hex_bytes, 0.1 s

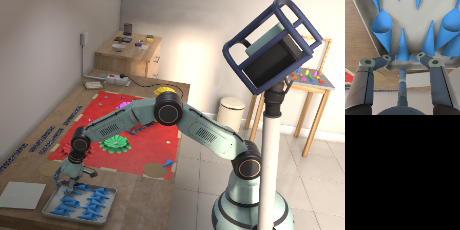R -318 943 1104, -26 97 4, -61 -13 -78, 38, tips 0 -27 147, 23 14 146, -23 14 147. Base. Camera 1722, 6 45 89, 99 -13 0

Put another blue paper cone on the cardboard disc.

800800800800800800BDD80081B80D7F27F180D800800800800800800
